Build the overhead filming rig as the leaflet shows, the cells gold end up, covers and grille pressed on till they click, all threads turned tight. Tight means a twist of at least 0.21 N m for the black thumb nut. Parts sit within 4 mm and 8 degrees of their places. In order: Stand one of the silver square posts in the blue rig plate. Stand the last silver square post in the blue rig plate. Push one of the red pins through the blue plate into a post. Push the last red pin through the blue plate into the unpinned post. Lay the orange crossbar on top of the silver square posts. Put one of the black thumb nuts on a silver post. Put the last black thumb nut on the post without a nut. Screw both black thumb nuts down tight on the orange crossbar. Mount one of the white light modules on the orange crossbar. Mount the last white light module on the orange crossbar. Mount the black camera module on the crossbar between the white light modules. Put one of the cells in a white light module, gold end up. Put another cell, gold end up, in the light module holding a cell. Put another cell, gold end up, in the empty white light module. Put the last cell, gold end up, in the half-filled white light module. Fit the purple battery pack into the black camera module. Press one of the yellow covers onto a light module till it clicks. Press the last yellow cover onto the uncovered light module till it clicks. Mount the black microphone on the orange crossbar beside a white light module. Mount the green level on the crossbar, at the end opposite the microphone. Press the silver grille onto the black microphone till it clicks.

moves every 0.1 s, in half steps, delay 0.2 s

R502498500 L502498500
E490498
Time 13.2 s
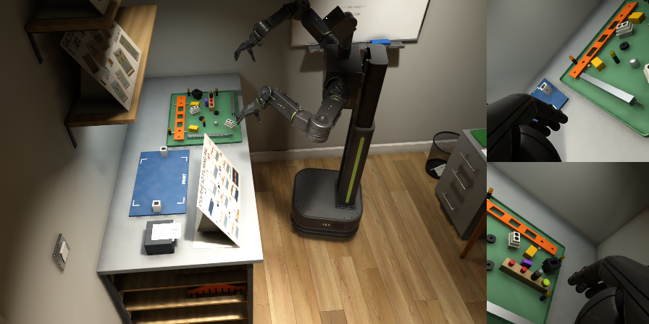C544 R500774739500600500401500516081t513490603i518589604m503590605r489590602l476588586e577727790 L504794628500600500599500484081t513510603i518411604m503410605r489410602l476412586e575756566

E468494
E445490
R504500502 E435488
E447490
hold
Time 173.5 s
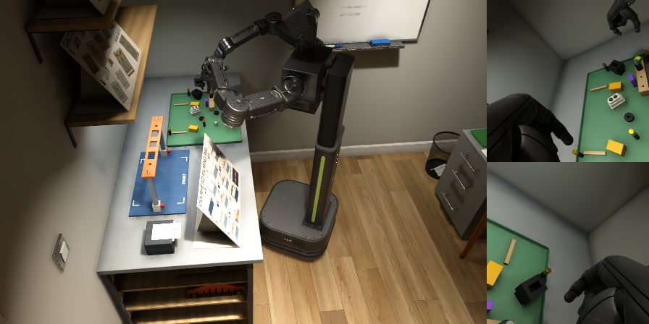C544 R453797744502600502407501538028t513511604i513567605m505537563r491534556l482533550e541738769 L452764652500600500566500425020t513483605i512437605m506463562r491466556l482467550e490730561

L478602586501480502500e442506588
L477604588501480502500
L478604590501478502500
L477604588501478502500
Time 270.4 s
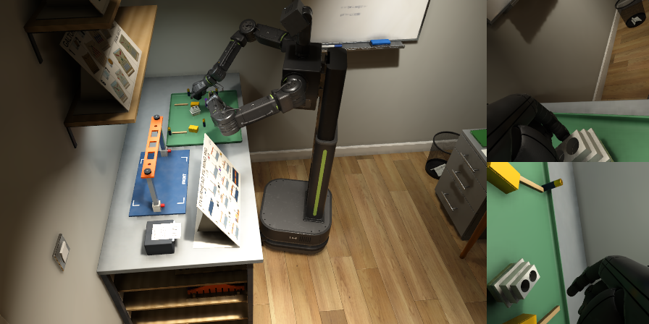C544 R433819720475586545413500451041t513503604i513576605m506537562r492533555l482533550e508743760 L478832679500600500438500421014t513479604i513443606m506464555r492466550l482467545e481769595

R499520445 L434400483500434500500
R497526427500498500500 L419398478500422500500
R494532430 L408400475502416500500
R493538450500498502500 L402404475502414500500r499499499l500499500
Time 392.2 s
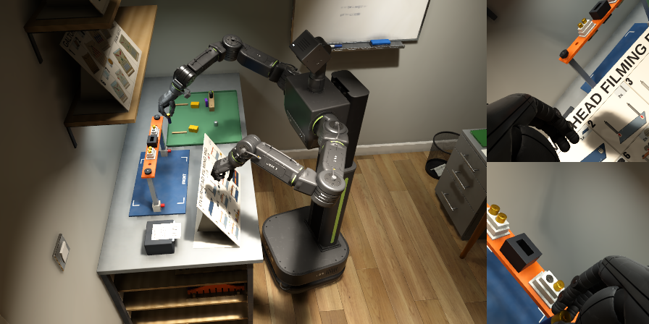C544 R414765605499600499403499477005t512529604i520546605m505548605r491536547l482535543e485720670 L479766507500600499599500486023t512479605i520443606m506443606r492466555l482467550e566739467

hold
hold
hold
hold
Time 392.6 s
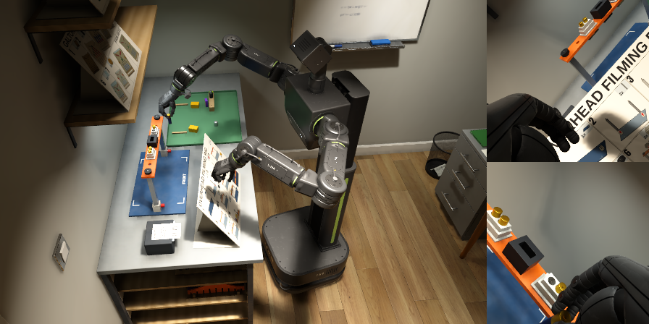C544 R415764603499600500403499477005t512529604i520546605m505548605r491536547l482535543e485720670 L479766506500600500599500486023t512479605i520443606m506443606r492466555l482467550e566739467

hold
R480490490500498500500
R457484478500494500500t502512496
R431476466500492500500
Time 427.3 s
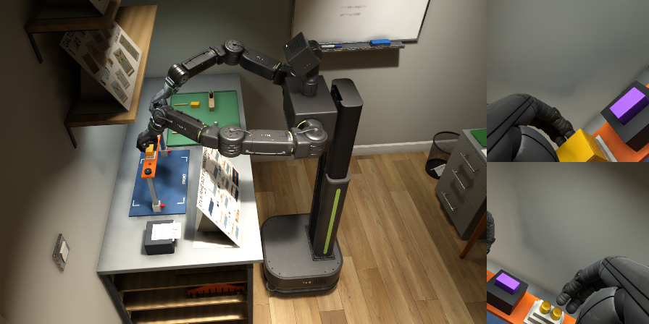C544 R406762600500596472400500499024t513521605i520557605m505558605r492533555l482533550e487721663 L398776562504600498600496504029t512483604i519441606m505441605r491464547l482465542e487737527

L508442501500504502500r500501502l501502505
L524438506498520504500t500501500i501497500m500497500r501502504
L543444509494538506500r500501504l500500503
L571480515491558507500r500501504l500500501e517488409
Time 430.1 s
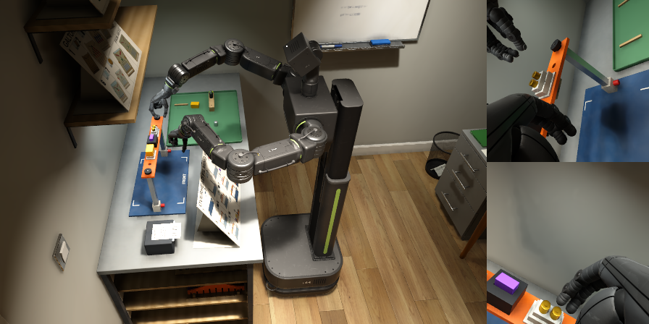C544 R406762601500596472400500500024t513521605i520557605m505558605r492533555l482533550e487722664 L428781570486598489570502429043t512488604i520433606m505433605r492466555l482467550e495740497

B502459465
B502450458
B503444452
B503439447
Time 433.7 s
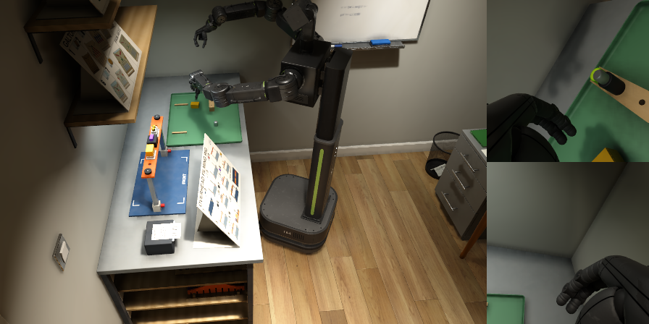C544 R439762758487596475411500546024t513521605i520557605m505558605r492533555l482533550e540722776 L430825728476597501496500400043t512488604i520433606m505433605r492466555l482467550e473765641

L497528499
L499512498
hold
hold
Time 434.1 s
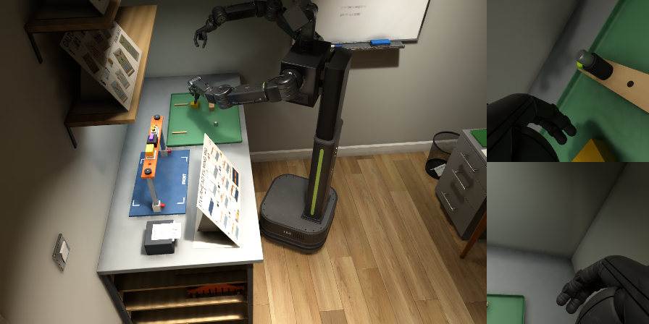C544 R439762758487596475411500546024t513521605i520557605m505558605r492533555l482533550e540722776 L428832729476597502494500400043t512488604i520433606m505433605r492466555l482467550e476770645

hold
L499508498498500501500
L495518498
L493528499
L493530499t500497500i500503500m500503500
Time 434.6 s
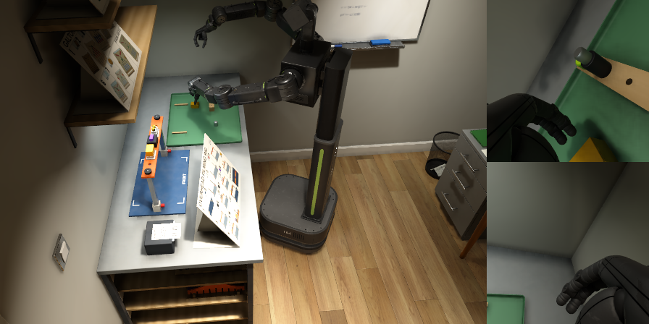C544 R439762758487596475411500546024t513521605i520557605m505558605r492533555l482533550e540722776 L428833729475597502494500400043t512488604i520433606m505433605r492466555l482467550e476771646

L497526499t500495500i500505500m500505500
L498520496t500495500i500505500m500505500
L501512497t500495500i500506500m500505500
L501506497t500496500i500506500m500505500
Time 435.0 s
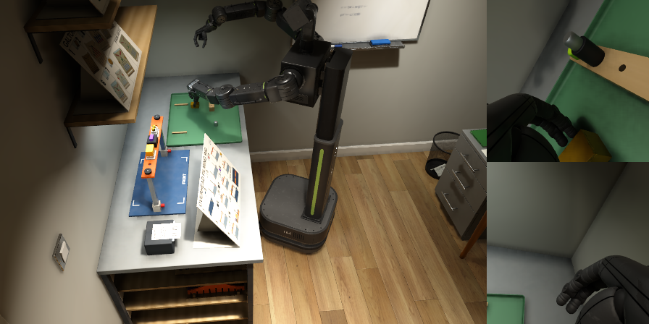C544 R439762758487596475411500546024t513521605i520557605m505558605r492533555l482533550e540722776 L426838729475597501494500400036t513485605i520437606m505437605r492466555l482467550e479773650

Lt500496500i500506500m500505500
Lt500496500i500506500m500505500
L503500497t500499500i500502500m500501500
Lt501495499i499503499m500502499
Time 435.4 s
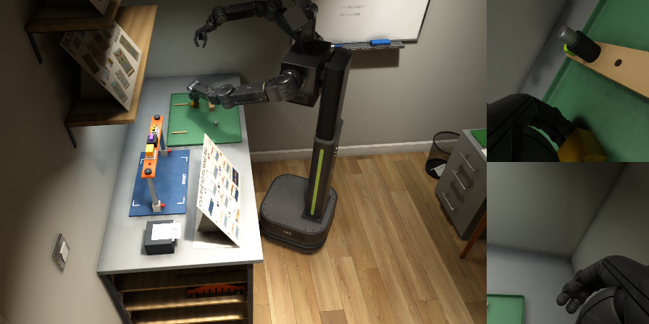C544 R439762758487596475411500546024t513521605i520557605m505558605r492533555l482533550e540722776 L426839729475597501494500400027t513482605i520443606m505442605r492466555l482467550e480774651

Lt501489497i499505498m500503498r500500498l501500498
Lt501487497i499506498m500505498
Lr500500497
Li499507499l500500498
R506514493502498499500t500495500i500505500m500505500 L504490498r500500498
R511540484505494498500t500494500i500506500m500506500 L504476498r500500498l500500498
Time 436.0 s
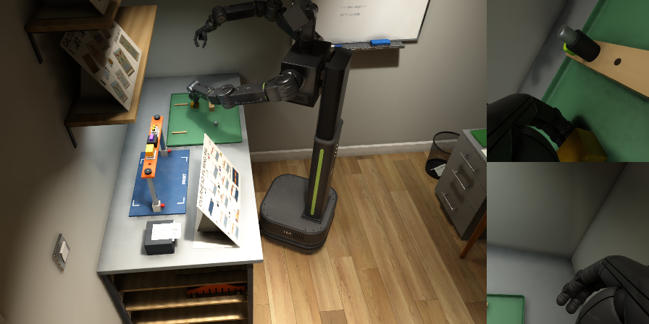C544 R439762758487596475411500546024t513521605i520557605m505558605r492533555l482533550e540722776 L426840729475597501494500400025t512481604i520444605m506443605r492466553l482467548e480774652

R517574473512488497500 L505456496
R522602462515484495500 L506436493500496500500r500500498l500499498e475464467
R527620453519480494500e487532499 L507416486500492500500e468448453
R532632449521478493500e481536495 L513396475500484500500r500500498l500499498
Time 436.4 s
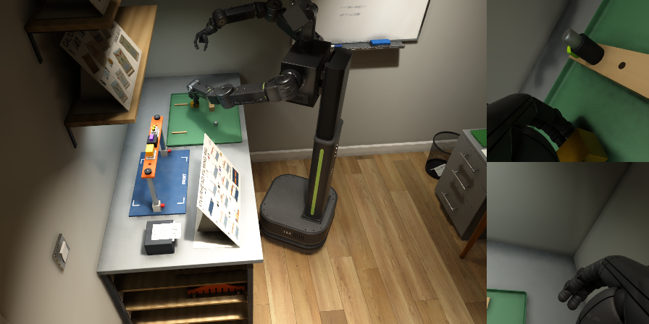C544 R440767757489597477410500544034t513516605i520563605m505563605r492533555l482533550e540723777 L426837729475597501494500400025t512481604i520444606m506443605r492466551l482467546e479773650

R533636446521476493500e476538491 L519382463500478500500
R534640448521478493500e472542486 L523374453502474499500
R531636451521478493500 L527372447501470497500r500499499
R527634457519480494500 L528370444501468497500
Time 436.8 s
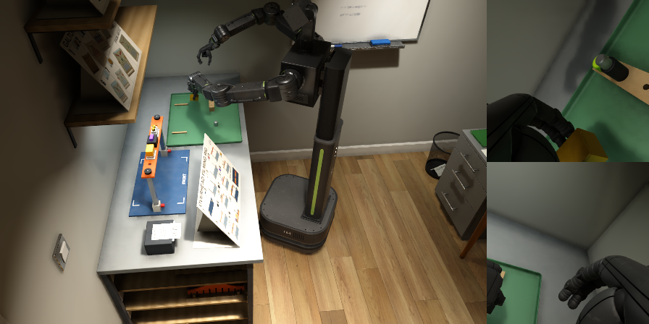C544 R444787750494599487406499533036t513515605i520563605m505564605r492533555l482533550e538728777 L427822726475597499501499400025t512481604i520444606m506443605r492466549l482465543e473763640

R520622467515484494500 L528374444499468498500
R516608477509488496500 L526380445499470498500
R512588488505494498500e480550485 L524392450499472498500t502488498r499499499
R508568494e485536487 L521404458499476498500
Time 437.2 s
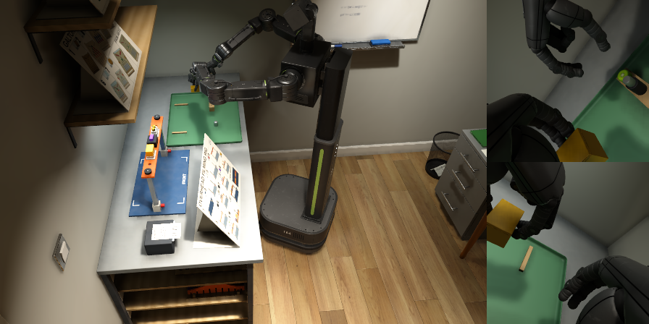C544 R448809743499600497403499522036t513515605i520563605m505564605r492533555l482533550e533736774 L431802718475597496518500402025t512481604i520444606m506443605r492465548l482465543e470751627

R505546496503498501500e488524488 L518420466500480500500
Re492516492 L513436475500486500500
R502510499 L510456483499490498500
R502502499500500500500 L507474490
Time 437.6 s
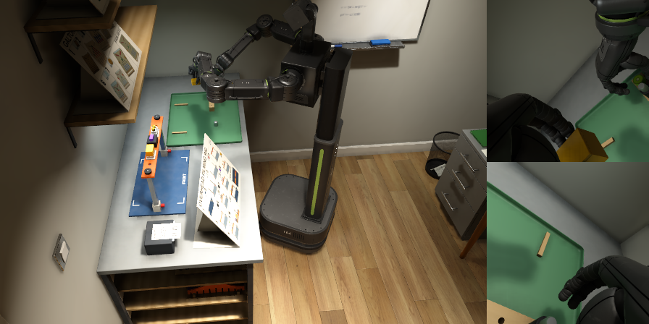C544 R450821742500600500402500520036t513515605i520563605m505564605r492533555l482533550e531743772 L434787711476597493531500405025t513481605i520444606m506443605r491465547l482465543e470742619

hold
hold
hold
hold
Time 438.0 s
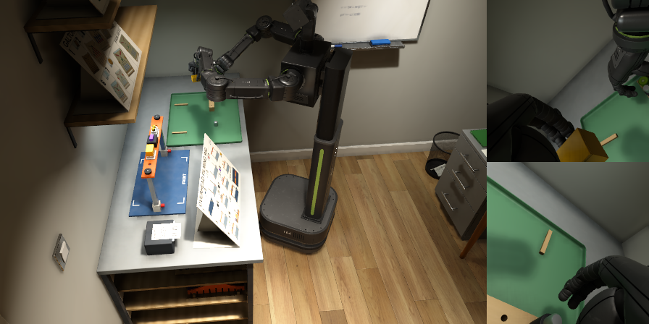C544 R450823742500600500402500519036t513515605i520563605m505564605r492533555l482533550e530744772 L435781709478597492535500406025t513481605i520444606m506443605r491465547l482465543e470740617

hold
hold
R503498501
hold
hold
R503498501
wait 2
R502508499
R504520498
R504530498
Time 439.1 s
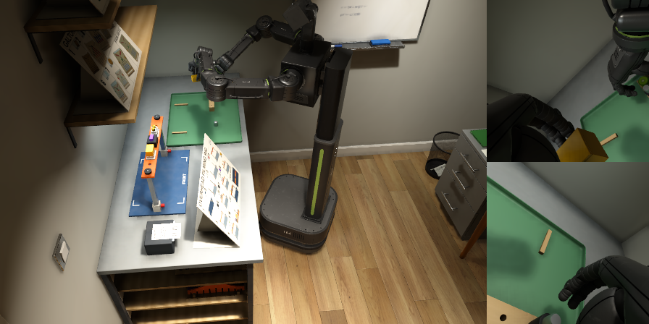C544 R450823742500600500402500519036t513515605i520563605m505564605r492533555l482533550e531744772 L435781708478597491535500406025t513481605i520444606m506443605r491465547l482465543e470739617

R504532498t500504500i500497500m500497500
R502528499t500506500i500495500m500495500
R502520499i500495500m500495500
R503514501t500505500i500494500m500495500
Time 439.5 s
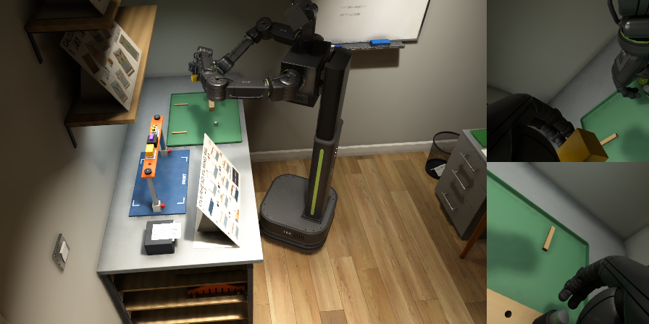C544 R450827742500600500402500519034t513516605i520563605m505563605r492533555l482533550e530746772 L435781708478597491535500406025t513481605i520444606m506443605r491465547l482465543e470739617

R503508501t500505500i500494500m500495500
Ri500494500m500495500
Rt500504500i500494500m500495500
R504500498t500499500i500499500m500495500
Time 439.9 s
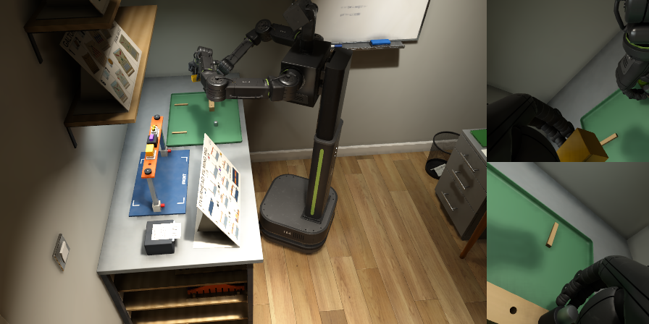C544 R450830742500600500402500519020t513523605i520555606m505557605r492533555l482533550e530748771 L435781708478597491535500406025t513481605i520444606m506443605r491465547l482465543e470739617

Ri500500499m500494499
Rt500506499i499495499m500498499
Rt501513496i499493498m500498498r500501498l500500498
Rt501514496r500500497
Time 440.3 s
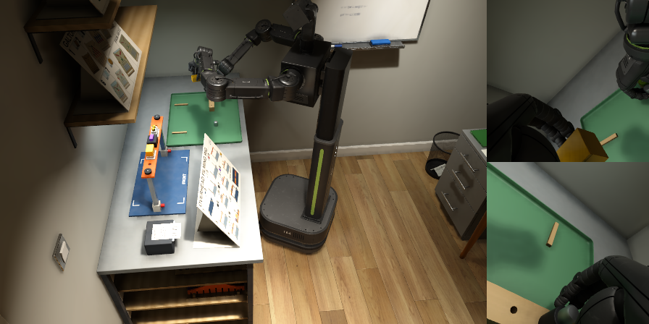C544 R450830742500600500402500519018t513522605i520553606m505551606r492533555l482533550e530749771 L435781708478597491535500406025t513481605i520444606m506443605r491465547l482465543e470739617

Rt501512497i499493498m500496498l501500498
R503490501r500500498l501500498
R503476501i499492498r500500498
R502460499r500500498l500500498
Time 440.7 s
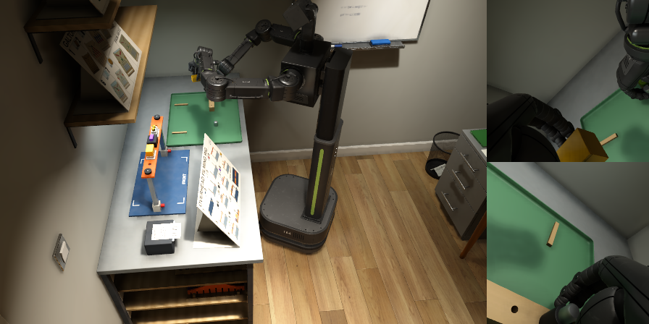C544 R450830742500600500402500519015t512524604i520553606m505552605r492534553l482533548e530749771 L435781708478597491535500406025t513481605i520444606m506443605r491465547l482465543e470739617

R502450499t502512497r500500498l500500498e503468503 Le500500504
R501440508r500500498e504460505
R502432523r500500498l500501498
R500424546t502513496i498492497m499495498r500501498
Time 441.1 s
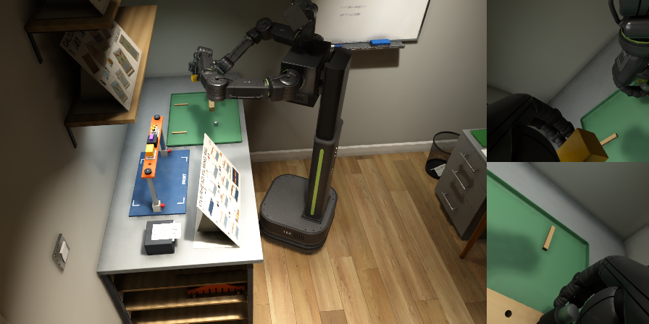C544 R450825742500600500402500520015t512524605i521552606m506552605r492533551l482533546e531746772 L435781709478597491535500406025t513481605i520444606m506443605r491465547l482465543e470739617

R498424569
R498428580i498491497l500501499 Lt501488497m499504499r500499500
R496436580500498500500r500501499
R498446569t502514496
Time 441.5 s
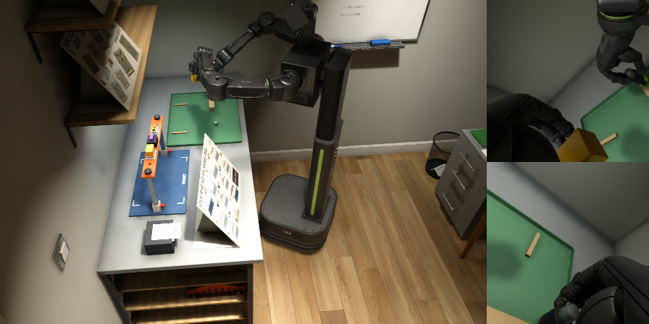C544 R449815748500600500402500519015t513524605i520552606m505552605r492534548l482534544e534739775 L435781708478597491535500406025t513481605i520444606m506443605r491465547l482465543e470739617

R499456553l500501499e516484512
R500468535r499501499e511484506
hold
Ri499490497
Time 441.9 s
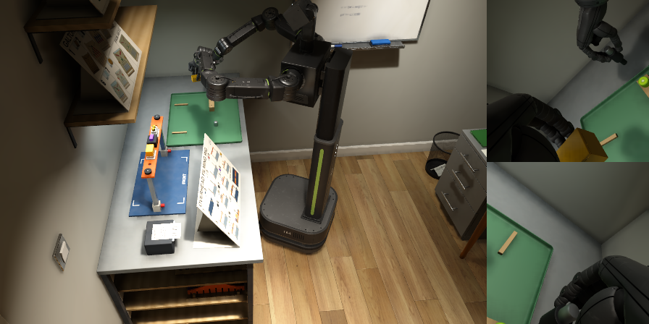C544 R449806759500600500402500518015t513525604i520552606m505552605r492535547l482535543e539735779 L435781709478597491535500406025t513480604i520443606m505443605r491464547l482465543e470739617

hold
hold
hold
B500505508
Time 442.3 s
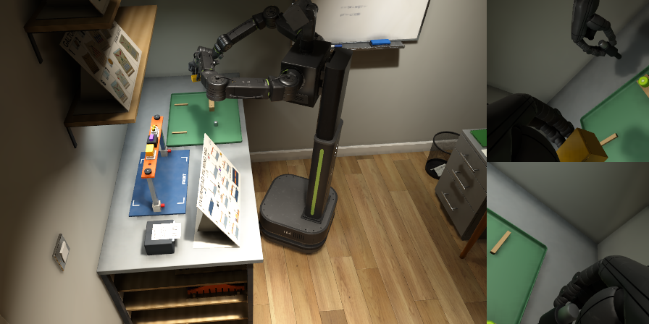C544 R448803762500600500402500519015t513525604i521552606m505552605r491536547l482535542e539733780 L435781709478597491535500406025t512480604i520443606m505443605r491464547l482465543e470739617

B500513521
R499498494500500500500 B501522537
B501529550
R498498490 B500536562
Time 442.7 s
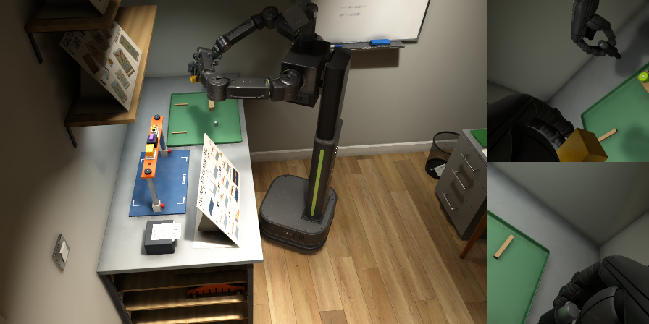C544 R446804758500600500401500516014t513525604i521552606m505551605r491536547l482535542e536733776 L434781704478597490538499407025t512480604i520443606m505443605r491464547l482465543e471739612

B499541570
Ri497489497 B499544574
L506496499500500502500 B499544574
B499543572
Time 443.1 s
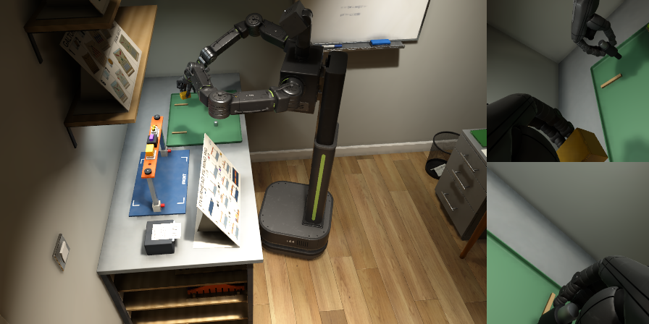C544 R426804718500600500400500499014t513525604i521552606m505551605r491536547l482535542e512733753 L424782664480597487553500415025t512480604i520443606m505443605r491464547l482465543e476739581

R504498500 B500539566
B500533556
B500525543
B500517528
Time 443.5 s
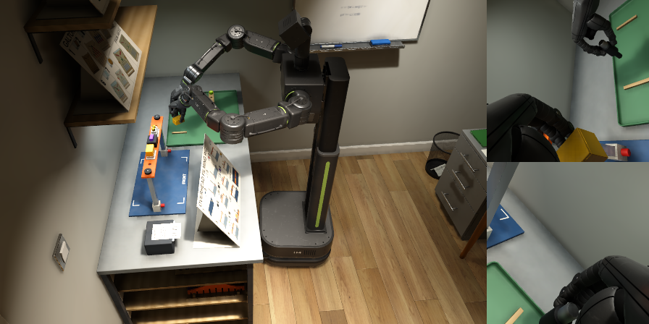C544 R413803668500600500402500478015t513525604i520552606m505551605r491536547l482535542e490733721 L422781613482597484569500428025t512480604i520443606m505443605r491464547l482465543e490739544

B501508513
hold
hold
Rt503514496i498489495m501497499
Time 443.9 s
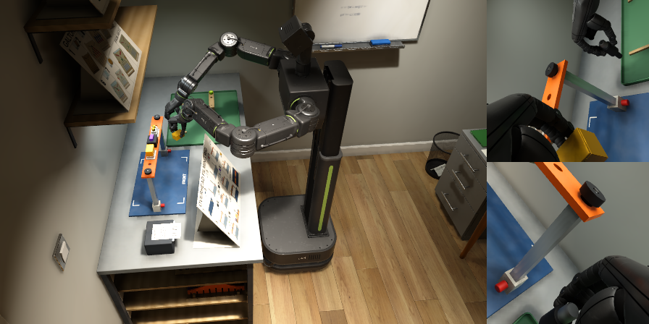C544 R411803645500600500405500470015t513525604i520552606m505551605r491536547l482535542e482733705 L424781592484597482575501434025t512480604i520443606m505443605r491464547l482465543e498739529

hold
hold
L504498498t500489497i499508497m500504499
hold
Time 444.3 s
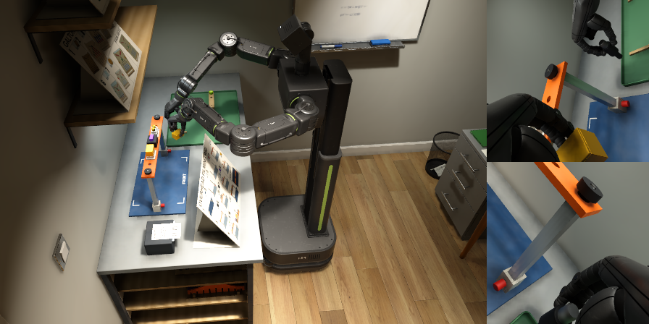C544 R410804646500600500405500470015t513524605i520552606m505552605r491536547l482535542e482733705 L424781593484597482575500434025t512480604i520443606m505443605r491464547l482465543e498739529

hold
hold
hold
hold
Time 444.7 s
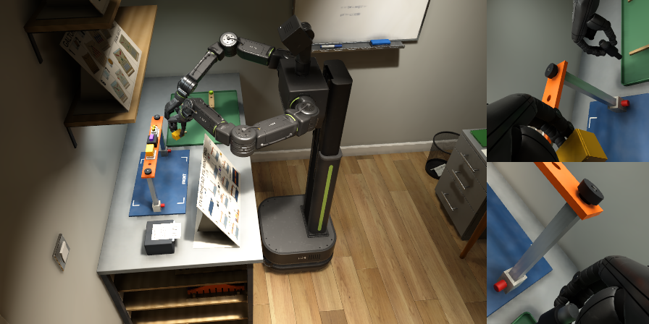C544 R410803646500600500405500470015t513524605i520552605m506552605r491536547l482535542e482733705 L424781593484597482575500434025t511481604i520444605m505443605r491464547l482465543e498739529

L508484507502484500500
L507468513502464502500
L494446522504444502500t503488497i499507498
L474430526504428502500e471454564
L444424528506420502500e462430599
